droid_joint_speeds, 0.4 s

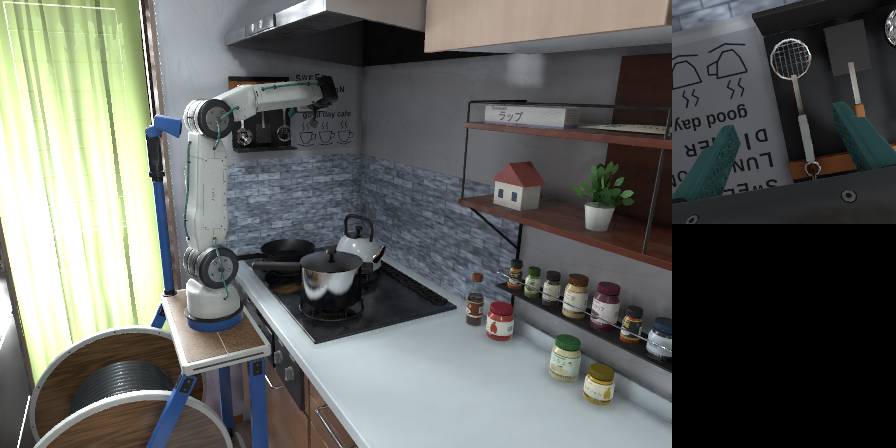R joints -15 -2 87 67 78 -81, 675 293 607, 0 93 -37, -100 0 -1, 80. Camera -9 -1406 696, 42 86 -28, 90 -44 0

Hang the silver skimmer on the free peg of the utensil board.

[0.01, 0.00, 0.00, 0.01, 0.01, 0.00, 0.27]
